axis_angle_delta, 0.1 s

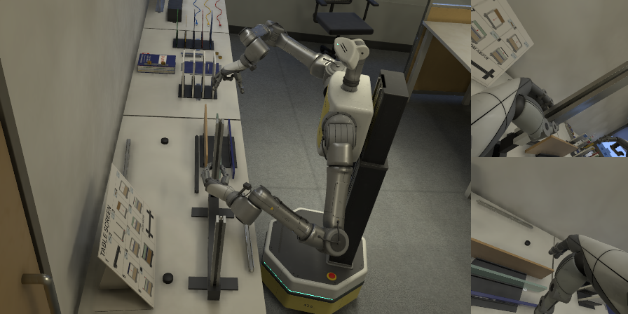R 556 -83 284, 0 0 -100, 100 0 0, 104, tips 9 -10 133, 26 112 135, 7 113 135, -11 44 71. L 509 385 212, 23 -97 8, -97 -23 2, 22, tips 15 -31 134, 26 -69 136, 7 -69 135, -11 -47 60. Base. Camera 294 1725 1317, 9 -79 -61, -98 -18 9

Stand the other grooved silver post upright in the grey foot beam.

right position: 0.0 0.0 0.0; thumb: 0.0 0.0 0.0; index: 0.0 0.0 0.0; ring: 0.0 0.0 0.0
left position: 0.0 -0.1 -0.5; rotation: 0.08 0.71 0.70 0.2; gripper: 0.7; thumb: 0.3 -3.2 -1.2; index: -0.2 1.7 -0.6; middle: -0.1 1.5 -0.7; ring: 0.0 0.1 0.0
base: 0.0 0.0 0.0
